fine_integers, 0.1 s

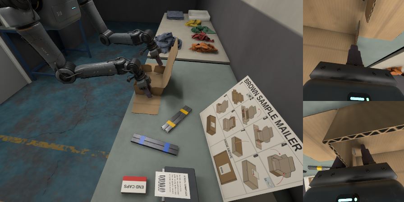R 553 -126 801, 43 0 -90, -1 100 0, 44. L 594 126 875, 45 0 -90, -1 100 0, 0. Base. Camera 654 -819 1394, -10 72 -69, 99 13 0
55286,-12600,80053,-118,26942,30,4426,59360,12553,87512,-103,26802,-21,0,0,0,0

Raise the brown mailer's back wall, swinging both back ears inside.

54964,-12584,79736,-95,26894,25,4426,58277,12577,86231,-105,26873,-2,12,-8,-2,1
